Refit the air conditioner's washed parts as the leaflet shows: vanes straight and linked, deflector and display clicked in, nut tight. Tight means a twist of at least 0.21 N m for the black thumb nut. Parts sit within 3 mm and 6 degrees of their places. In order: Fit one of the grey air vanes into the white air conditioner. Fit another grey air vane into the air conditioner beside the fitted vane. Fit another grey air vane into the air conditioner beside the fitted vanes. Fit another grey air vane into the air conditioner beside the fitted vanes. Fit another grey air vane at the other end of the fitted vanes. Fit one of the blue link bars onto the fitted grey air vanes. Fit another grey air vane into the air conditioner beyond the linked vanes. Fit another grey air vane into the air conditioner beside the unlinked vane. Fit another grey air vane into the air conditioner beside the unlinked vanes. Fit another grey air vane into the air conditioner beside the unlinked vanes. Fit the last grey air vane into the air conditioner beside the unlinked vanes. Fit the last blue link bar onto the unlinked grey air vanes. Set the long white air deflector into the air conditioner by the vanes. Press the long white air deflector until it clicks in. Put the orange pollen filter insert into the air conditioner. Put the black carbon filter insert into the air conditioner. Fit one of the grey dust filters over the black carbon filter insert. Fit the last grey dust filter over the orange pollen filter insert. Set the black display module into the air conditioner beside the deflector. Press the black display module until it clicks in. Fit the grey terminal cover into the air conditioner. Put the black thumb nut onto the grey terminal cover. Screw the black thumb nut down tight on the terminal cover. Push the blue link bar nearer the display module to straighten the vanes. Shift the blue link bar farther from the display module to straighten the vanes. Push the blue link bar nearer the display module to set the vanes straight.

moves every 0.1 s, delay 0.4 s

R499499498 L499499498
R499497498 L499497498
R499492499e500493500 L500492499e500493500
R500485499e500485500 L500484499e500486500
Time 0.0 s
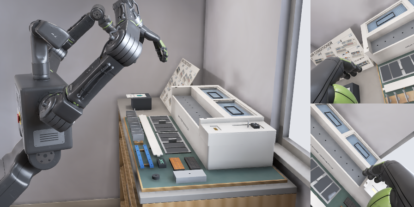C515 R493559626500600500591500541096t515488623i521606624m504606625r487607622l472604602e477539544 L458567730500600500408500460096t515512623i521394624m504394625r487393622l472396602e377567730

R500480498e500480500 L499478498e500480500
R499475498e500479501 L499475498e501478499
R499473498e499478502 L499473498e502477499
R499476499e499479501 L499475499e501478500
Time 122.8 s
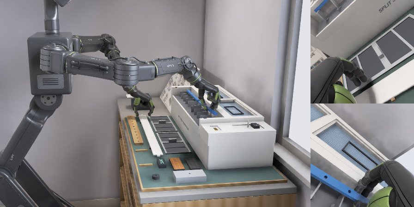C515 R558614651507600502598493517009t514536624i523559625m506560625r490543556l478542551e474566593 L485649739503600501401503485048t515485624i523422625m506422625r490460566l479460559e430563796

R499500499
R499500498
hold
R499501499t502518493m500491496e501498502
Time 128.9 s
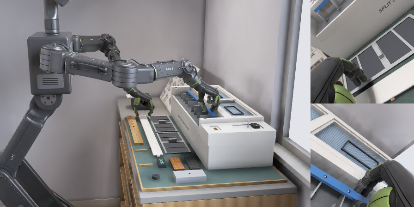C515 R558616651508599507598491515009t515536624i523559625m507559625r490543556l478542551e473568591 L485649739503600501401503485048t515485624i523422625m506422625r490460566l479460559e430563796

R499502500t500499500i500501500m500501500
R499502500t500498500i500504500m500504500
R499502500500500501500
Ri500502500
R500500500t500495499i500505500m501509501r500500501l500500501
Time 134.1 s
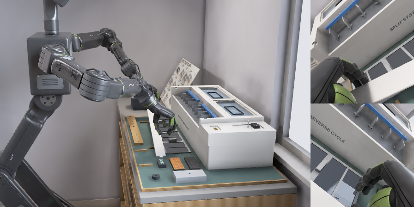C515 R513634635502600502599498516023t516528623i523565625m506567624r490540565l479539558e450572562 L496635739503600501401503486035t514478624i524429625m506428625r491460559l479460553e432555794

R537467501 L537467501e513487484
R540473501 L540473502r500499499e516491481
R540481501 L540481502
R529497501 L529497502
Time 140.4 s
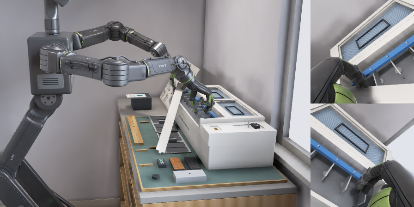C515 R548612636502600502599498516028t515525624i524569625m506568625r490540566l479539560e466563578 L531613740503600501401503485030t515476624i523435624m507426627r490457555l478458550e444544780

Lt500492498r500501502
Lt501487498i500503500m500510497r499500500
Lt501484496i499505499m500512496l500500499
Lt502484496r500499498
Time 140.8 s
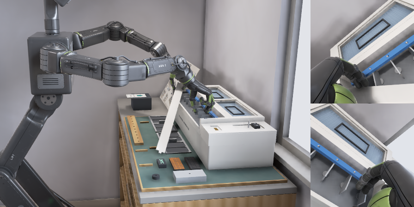C515 R548612636502600502599498516028t515525624i524569625m506568625r490540566l479539560e466563578 L531613740503600501401503485032t515477624i523433625m507426627r490458557l478459552e444544780

Lt502487497i500501499m499512496r500499498l500499499
Lt501490498i500499500m499511497
Lt501491498i501498500
Lm499512496
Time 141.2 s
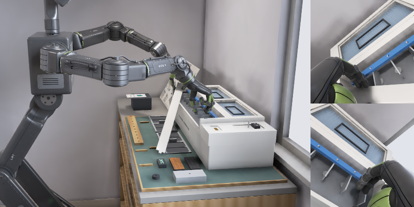C515 R548612636502600502599498516028t515525624i524569625m506568625r490540566l479539560e466563578 L531613740503600501401503485029t515475624i523436624m507426627r490458558l479459552e444544780

Lm499511496
hold
Lt501489498i500501500m499512496
Lt502487497
hold
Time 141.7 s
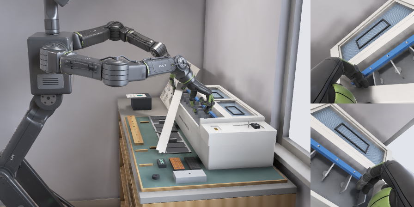C515 R548612636502600502599498516028t515525624i524569625m506568625r490540566l479539560e466563578 L531613740503600501401503485030t515475624i523435624m507426627r490457556l478458551e444544780

Lt502488497
hold
hold
hold
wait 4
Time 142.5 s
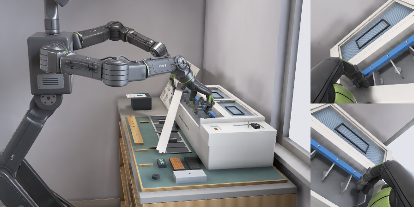C515 R548612636502600502599498516028t515525624i524569625m506568625r490540566l479539560e466563578 L531613740503600501401503485029t514475624i523436624m507425627r490457556l478458551e444544780

hold
hold
hold
hold
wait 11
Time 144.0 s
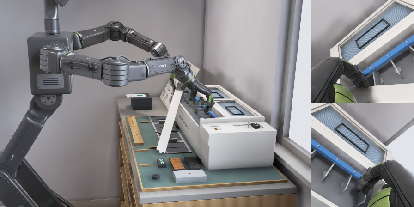C515 R548612636502600502599498516028t515525624i524569625m506568625r490540566l479539560e466563578 L531613740503600501401503485029t514475624i523436624m507425627r490457556l478458551e444544780

hold
hold
hold
hold
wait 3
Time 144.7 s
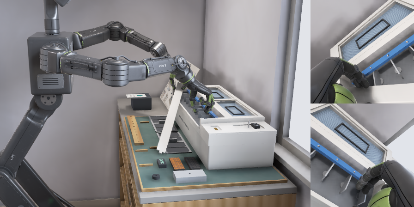C515 R548612636502600502599498516028t515525624i524569625m506568625r490540566l479539560e466563578 L531613740503600501401503485029t514475624i523436624m507425627r490457556l478458551e444544780

hold
hold
Lt503488498m499514496
hold
hold
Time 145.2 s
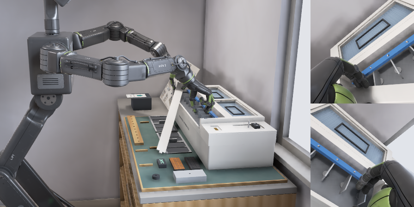C515 R548612636502600502599498516028t515525624i524569625m506568625r490540566l479539560e466563578 L531613740503600501401503485029t514475624i523436624m507425627r490457556l478458551e444544780

Lm499512496
Lt503490498i500499500
Lt503491498m499511496
Lt502492498i500498500
hold
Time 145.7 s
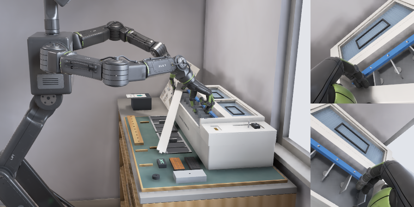C515 R548612636502600502599498516028t515525624i524569625m506568625r490540566l479539560e466563578 L531613740503600501401503485029t514475624i523436624m507425627r490457556l478458551e444544780

Lt503490498i499500500m499512496
Lt503485497i499503500m499513495
Lt503482496i499504500m499515495
hold
Lt503485497m499514495
Lt503488498i501499500m499513495
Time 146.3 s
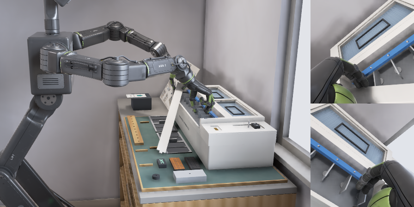C515 R548612636502600502599498516028t515525624i524569625m506568625r490540566l479539560e466563578 L531613740503600501401503485031t514476624i523434624m507426627r490457556l478458551e444544780

Lt503492498i501497500m499512495
Lt503494499i501496501m499511496
Lt503495499i500496501m499510497
Lt503493499
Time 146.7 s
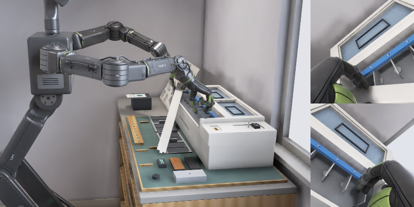C515 R548612636502600502599498516028t515525624i524569625m506568625r490540566l479539560e466563578 L531613740503600501401503485028t515475624i522438624m507425627r490457556l478458551e444544780

Lt503489498i500501499m499511496
Lt503488497
Lt503487497i500502499m499512496
Lt503485497i500502500m499513496
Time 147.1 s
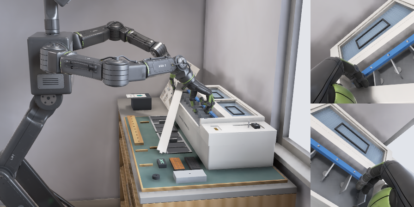C515 R548612636502600502599498516028t515525624i524569625m506568625r490540566l479539560e466563578 L531613740503600501401503485031t514476624i523435625m507426626r490457556l478458551e444544780

Lt503483496i499503500m499515495
Lt503482495i499503499m499516494
Lt503484496m499515494
Lt503486497i500499500m499514495
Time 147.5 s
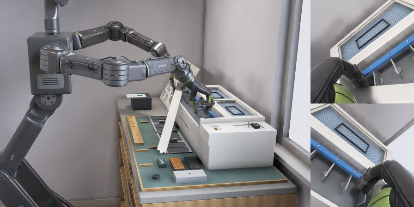C515 R548612636502600502599498516028t515525624i524569625m506568625r490540566l479539560e466563578 L531613740503600501401503485030t515476624i523435624m507425627r490457556l478458551e444544780

Lt503488498
hold
Lt503488498m499513496
Lt503489498i501499501
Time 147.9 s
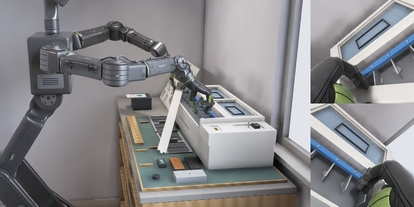C515 R548612636502600502599498516028t515525624i524569625m506568625r490540566l479539560e466563578 L531613740503600501401503485028t514474624i522439623m506425627r490457556l478458551e444544780

Lt503490498i501498501m499512496
Lt503491498
Lt503492498i500498500m499511496
Lt503494499m500510497
Lt503493499
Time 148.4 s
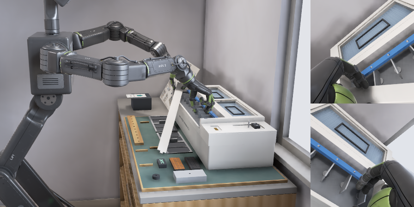C515 R548612636502600502599498516028t515525624i524569625m506568625r490540566l479539560e466563578 L531613740503600501401503485029t514475624i523436624m506425627r490457556l478458551e444544780

Lt503489498i500501500m499511496
Lt503485497i500503500m499513496
Lt503484496i500503499
Lt503485497
Lt503488498m499513496
Lt502489498i500499501m499513496
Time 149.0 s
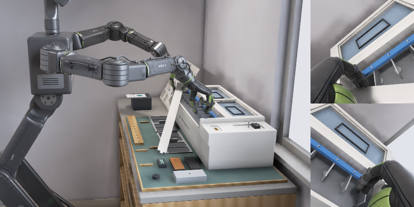C515 R548612636502600502599498516028t515525624i524569625m506568625r490540566l479539560e466563578 L531613740503600501401503485031t515476624i523434624m507426626r490457556l478458551e444544780

Lt502490498i500498501m499512496
Lt502491498
Lt502493498i500498500m499511496
Lt502494499i500498500m499510497
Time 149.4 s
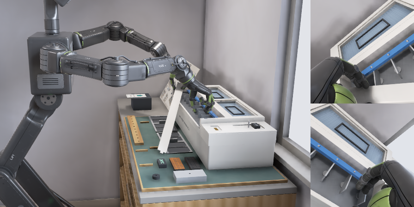C515 R548612636502600502599498516028t515525624i524569625m506568625r490540566l479539560e466563578 L531613740503600501401503485029t515475624i523438623m507425627r490457556l478458551e444544780

Lt502493499
Lt503488498i500501500m499512496
Lt503484496i500504499m499513495
hold
Lt503485497i500502500m499513496
Lt503487497
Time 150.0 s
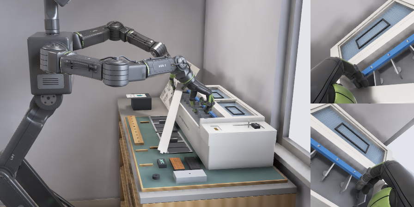C515 R548612636502600502599498516028t515525624i524569625m506568625r490540566l479539560e466563578 L531613740503600501401503485032t514477624i523434624m507426627r490457556l478458551e444544780

hold
Lt502489498i500499500m499513496
Lt502491498i500498500m499512496
Lt502492499
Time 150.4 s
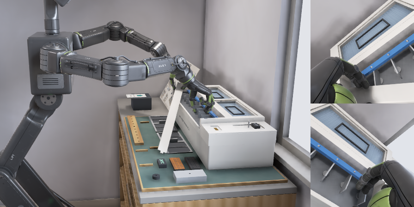C515 R548612636502600502599498516028t515525624i524569625m506568625r490540566l479539560e466563578 L531613740503600501401503485029t515475624i523438624m507425627r490457556l478458551e444544780

Lt502492499i500498501
Lt502490498i500499500
Lt503490498
hold
hold
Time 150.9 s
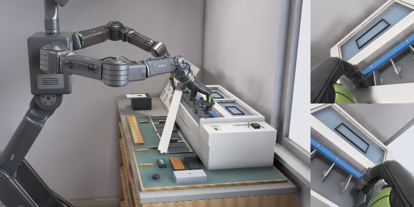C515 R548612636502600502599498516028t515525624i524569625m506568625r490540566l479539560e466563578 L531613740503600501401503485030t515476624i523436624m507426627r490457556l478458551e444544780

Lt503489498i500501500
Lt503488498m499512496
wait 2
Lt503489498i500499500m499511496
Lt503490498
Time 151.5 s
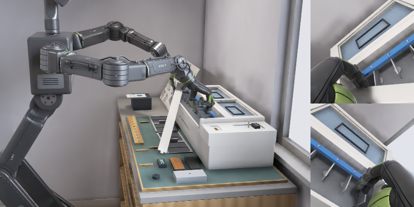C515 R548612636502600502599498516028t515525624i524569625m506568625r490540566l479539560e466563578 L531613740503600501401503485031t515476624i523435624m507426627r490457556l478458551e444544780

Lt502491498
hold
hold
Lt503488497i500501500
Lt503486497i500502500m500512496
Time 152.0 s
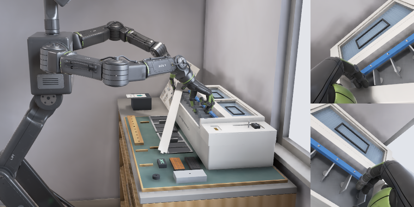C515 R548612636502600502599498516028t515525624i524569625m506568625r490540566l479539560e466563578 L531613740503600501401503485031t515476624i523435624m506426627r490457556l478458551e444544780

Lt503485497m500513496
hold
Rt500497500i500503500m500503500 Lt502487497m499513496
R495495502501500501500t500490500i500510500m500510500 Lt502489498i500499500m499512496
R489490505501501502500 Lt502491498i500498500m499511496
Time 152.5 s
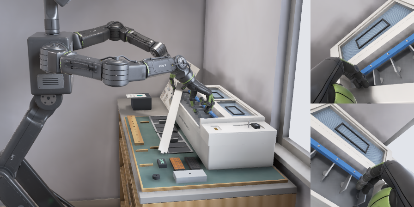C515 R548612636502600502599498516028t515525624i524569625m506568625r490540566l479539560e466563578 L531613740503600501401503485029t515476624i523437624m507426626r490457556l478458551e444544780

R480493509503503505500
R472502513506505508500
R468511515507506510500 Lt502490498m499512496
R469515514507507511500 Lt502487497i500502500m499513496
R471519513508507511500 Lt503485497
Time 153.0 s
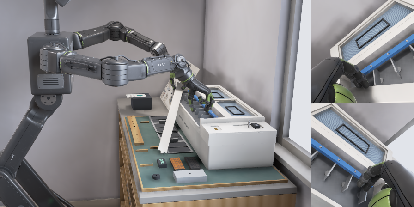C515 R546610637501600503599499515044t515518624i524577625m507576625r490540566l479539560e466563577 L531613740503600501401503485030t515476624i523436624m507426627r490457556l478458551e444544780

R472523512508506511500
R473526511508506511500e497511498 Lt502487497
R476527510508506510500e497510498 Lt502489498i500499500m499512496
R480530508509506510500 Lt502491498
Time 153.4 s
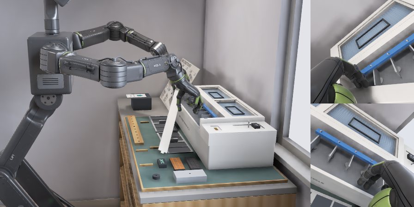C515 R533614643488598513599512507048t515516624i524578625m507578625r490540566l479539560e464565576 L531613740503600501401503485030t515476624i523435624m507426626r490457556l478458551e444544780

R482533507509506510500 Li500498500m499511496
R488530504507505507500 Lt502492498
R493525502504503504500 Lt502490498
R497515501 Lt502487498i500501500m499512496
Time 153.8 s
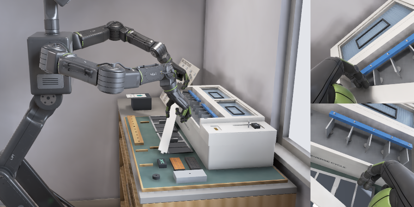C515 R521625648474593526596527500048t515516624i524578625m507578625r490540566l479539560e462569574 L531613740503600501401503485029t515475624i523437624m507426627r490457556l478458551e444544780

R498505501 Lt503483496i500503499m499514495
R499499501500500500500
Lt503485497m499513496
R499499500 Lt503487497i500499501
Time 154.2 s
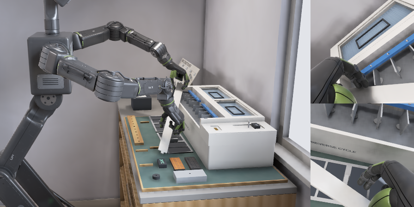C515 R516638651466586537592538496048t515515624i524578625m507578625r490540566l479539560e461576573 L531613740503600501401503485031t515476624i523435624m507426626r490457556l478458551e444544780

R499502502500501500500 Lt503488498m499513496
R498507504 Lt502489498m499512496
R497510506 Lt502490498i500499500
R496510506t500503500i500498500m500498500 Lt502491498i500498500m499511496
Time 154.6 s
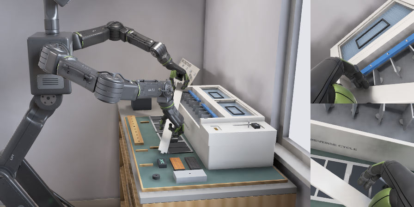C515 R515640651465586538592539496048t515515624i524578625m507578625r490540566l479539560e461576574 L531613740503600501401503485029t515475624i523438623m507426627r490457556l478458551e444544780

R497506504t500505500i500490500m500495500 Lt502492499m499510497
R498502501i500490500m500495500
R498500500t500504500i500495500m500495500 Lt503490498m500511497
Rt500499500i500501500m500495500 Lt503489498i500501500
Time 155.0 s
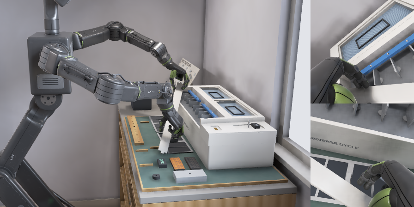C515 R515643652465586538592539496048t515515624i524578625m507578625r490540566l479539560e461578575 L531613740503600501401503485030t514476624i523436624m506426627r490457556l478458551e444544780

Rt500501500i499498500m500499500
Rt501512498i499491498m500495498r500500498l500500498
Rt502524495i499487497m499491497r500500497 Lt502491498i500499500
Rt503529492i498485496m499488495r500500497l501500497 Lt502492498m499510496
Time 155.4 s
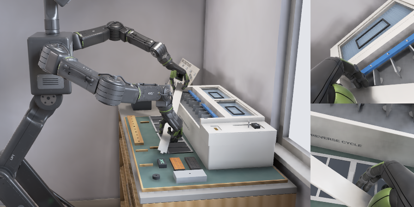C515 R515645653466586538592539496039t515519624i524571626m506573625r490540566l479539560e461579575 L531613740503600501401503485031t514477625i523435624m506426626r490457556l478458551e444544780

Rr500500497 Lm499510497
Rt502528492i498484496m500487496r500500497l501500498
Rr500500497l500500498 Lt502487498i500502500m499512496
Rr500500497l500500498 Lt503484496i499504499m499513495
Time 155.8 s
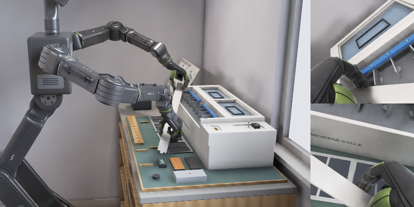C515 R514645653466586538592539496035t515520624i524570625m506571625r490540564l479539558e461579575 L531613740503600501401503485031t515476624i523435624m507426627r490457556l478458551e444544780

L498499500500500500500t503485497i500503499m499512496
Rm499488496r500501497l500501498 Lt501494499i500499500m499506499
L499498500t500502500i501497501m500501500
Rt502526492l500501498 Lt500504500i500495501m500498500
